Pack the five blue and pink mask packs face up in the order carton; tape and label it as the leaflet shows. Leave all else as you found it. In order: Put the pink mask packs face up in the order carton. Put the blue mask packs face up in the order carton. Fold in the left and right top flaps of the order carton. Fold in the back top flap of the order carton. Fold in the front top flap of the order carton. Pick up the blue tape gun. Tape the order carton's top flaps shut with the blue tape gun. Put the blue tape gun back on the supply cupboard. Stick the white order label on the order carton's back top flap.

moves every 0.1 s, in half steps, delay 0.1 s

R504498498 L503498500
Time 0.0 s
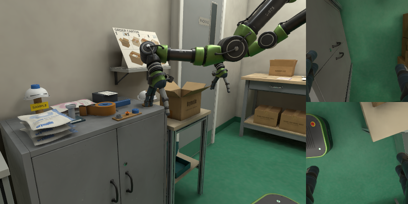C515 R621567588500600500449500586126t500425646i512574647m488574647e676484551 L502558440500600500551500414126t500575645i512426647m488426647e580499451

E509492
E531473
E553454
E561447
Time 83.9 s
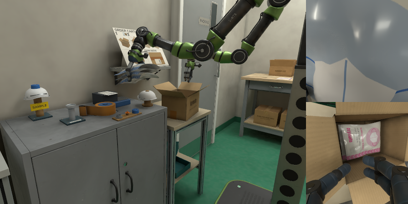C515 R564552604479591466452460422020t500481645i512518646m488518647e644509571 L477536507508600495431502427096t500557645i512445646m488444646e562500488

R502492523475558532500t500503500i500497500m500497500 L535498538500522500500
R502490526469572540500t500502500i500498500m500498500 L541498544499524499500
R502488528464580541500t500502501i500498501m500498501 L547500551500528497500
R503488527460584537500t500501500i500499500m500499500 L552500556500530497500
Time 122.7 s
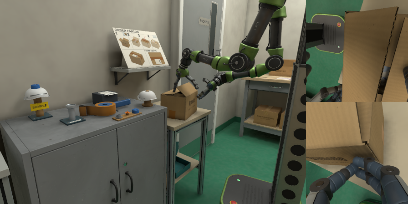C515 R584582589428569496529536589000t500494645i512502646m488503646e700519567 L553563565519597488416523549126t500586640i512417641m488417641e614515499

Lt500494503
hold
hold
Lt500494502
hold
Lt500495502
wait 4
Lt500497502
Rt500502499
hold
hold
hold
Lt500497502
hold
hold
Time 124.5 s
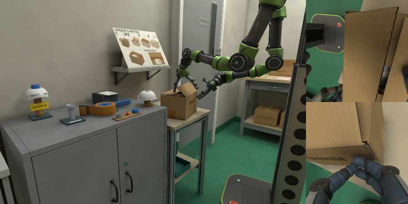C515 R584582589428569496529536589000t500494645i512502646m488503646e700519567 L553563565520597488416523549126t500584640i512417641m488417641e614515499

hold
L503504498
R499500498 L503506498
L505506497
R497500499 L508506494
L510504493
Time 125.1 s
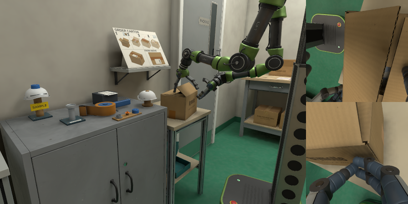C515 R584582589428569496529536589000t500494645i512502646m488503646e700519567 L554564565520597488416523549126t500584640i512417641m488417641e614515499

L510504493
L508502494
R497498499 L508502494
hold
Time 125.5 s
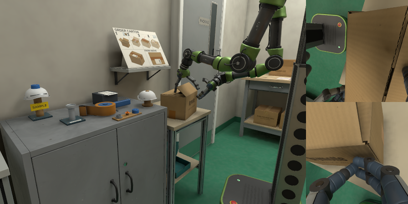C515 R584582589428569496529536589000t500494645i512502646m488503646e699519567 L555564565519597488416523549126t500584640i512417641m488417641e615516498

hold
R497500499
hold
hold
hold
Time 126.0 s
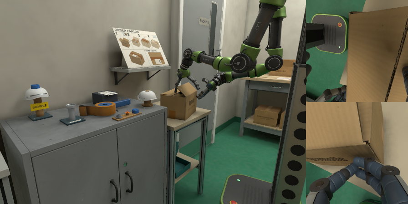C515 R583582589428569496529536589000t500494645i512502646m488503646e699519567 L555564564520597488416523549126t500584640i512417641m488417641e616516498

R496500501
R489498502
R485498503
R483498504
R488500503 Lt500495501
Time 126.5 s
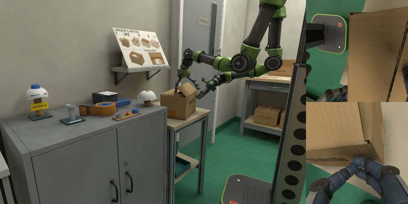C515 R582582589428569496529536589000t500494645i512502646m488503646e698519568 L555564564520597488416523549126t500584640i512417641m488417641e616516498

hold
R497500499 L502502499
hold
Lt500498502
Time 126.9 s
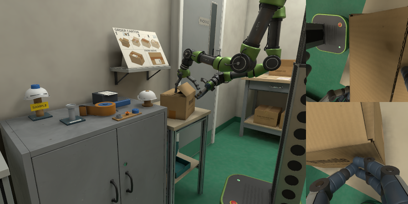C515 R580581590428569496529536589000t500494645i512502646m488503646e697519568 L555564564520597488416523549126t500582640i512417641m488417641e616516498

hold
Lt500499502
R509496499 L497492499499498498500
R527490496 L489476502500494500500
R544468497 L481456504501490502500
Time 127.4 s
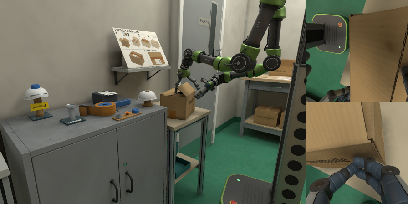C515 R581581590428569496529536589000t500494645i512502646m488503646e697519568 L555564564520597488416523549126t500583641i512417641m488417641e616516498

R555436499 L475442505503488505500
R558402504 L472432505505484507500i500501501m500501501
R558382506502498499500 L469426504505484507500
R557376509515492494500t500500499i500501500m500500499 L475418503512480504500t500490503i500507504m500507504
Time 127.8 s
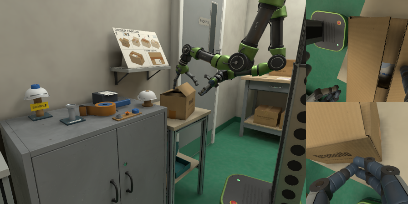C515 R588573590428569496529536589000t500494645i512502646m488503646e704518563 L552556565518598491412521544126t500582642i512417641m488417641e613515500

R561384514540482485500t500493500i500508500m500507500 L486410497527478501500t500487504i500512505m500512505
R559396523563470476500t500492500i500509500m500508500 L500410490539476497500t500490503i500512504m500511504
R550408531579464467500t500483501i500518501m500517501 L510416486543478495500t500489501i500509502m500509502
R534422535579464467500t500478501i500523501m500522501 L513428487540482495500t500488500i500513501m500513501
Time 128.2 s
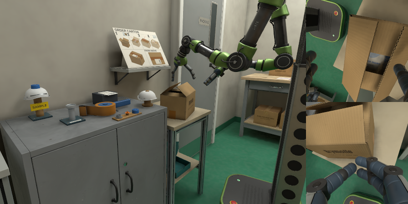C515 R598554592433574502523518596002t500489645i512508646m488508646e710516558 L548542566518598505408515535126t500571645i512427646m488427646e612515499

R517438535567470471500m500519500 L514442488535484495500t500489500i500513500m500513500
R505458528547478480500 L512458492527488496500t500489500i500512500m500512500
R500476517525488487500 L508476494t500496500i500511500m500511500
L503488498t500496500i500505500m500505500
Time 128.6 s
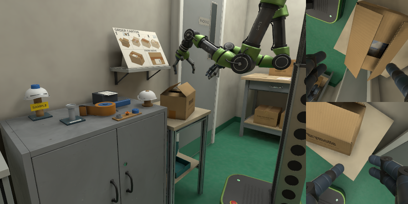C515 R602543598443580521505478597043t500468646i512529647m488528646e707518562 L550532564519594527405511528098t500558646i512442647m488442647e614516494

Lt500496500i500505500m500505500
R502498499502500499500t500501500 Li500502500m500502500
Lt500489500i500508500m500508500
Lt500497500i500503500m500503500
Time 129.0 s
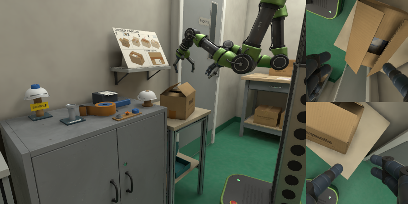C515 R602542599445580524502473596046t500467646i512530647m488530646e706518564 L550530564519594530404511528087t500552646i512449647m488449647e615516493

Lt500501500i500499500m500500499
Li500497500m500498500 B502504501
Li500498500m500498500 B504511502
B507519504
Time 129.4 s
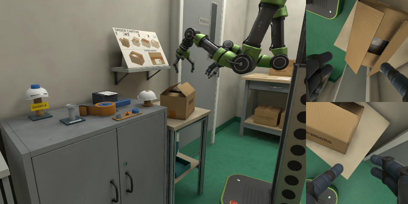C515 R602542599445580524502473596045t500468646i512530647m488530646e705518563 L550530564519594530404511528082t500550646i512450647m488451646e614516493

R495500493 B510526506
L496500491 B513533508
B515540509
B517546510
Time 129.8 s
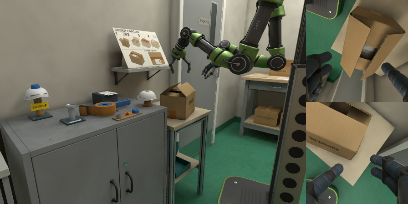C515 R591542591445580523500473596045t500468646i512530647m488530646e695518557 L541530555518594530404511526084t500551646i512450647m488450646e606516485

B519551511
B521556512
B523560513
B524563514
